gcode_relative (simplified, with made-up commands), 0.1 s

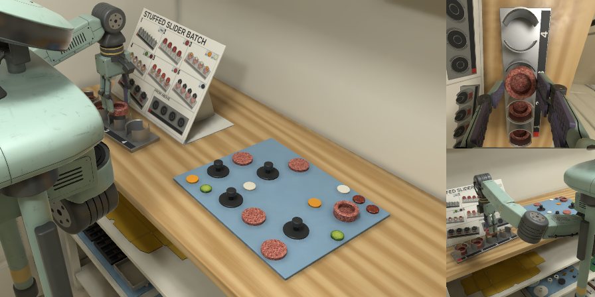R 523 390 92, 0 0 -100, -99 -11 0, 54. Base. Camera -61 -776 757, 54 64 -54, 77 -64 2

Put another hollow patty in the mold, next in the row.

G91 G1 X0.2 Y-0.1 Z-2.1 A0.0 B0.0 C0.0 S50.9
